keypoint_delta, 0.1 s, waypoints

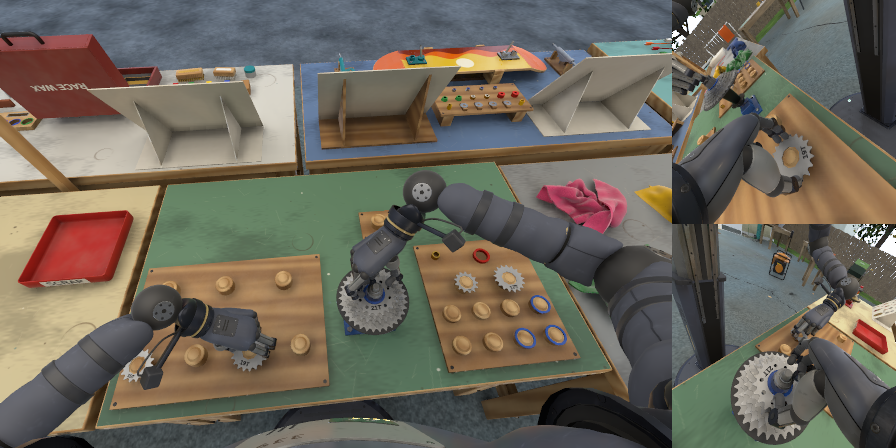R 78 573 236, 7 96 -27, -90 -5 -43, 30, tips 16 16 107, 16 79 107, 6 44 74, -10 42 64, -22 40 58. L -186 681 152, 3 100 0, -100 3 8, 60, tips 15 -9 125, 24 -83 126, 7 -86 126, -10 -42 60, -22 -41 55. Base. Head -5 55. Camera 720, 0 82 57, 100 0 0

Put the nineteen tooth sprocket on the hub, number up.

R500448501495499498503499501t500501500i499500501m500500499r500499501l501499501 L501501501516499497481501500t501485499i499505500m500507499r500499496l500499498 B500500500 E504498
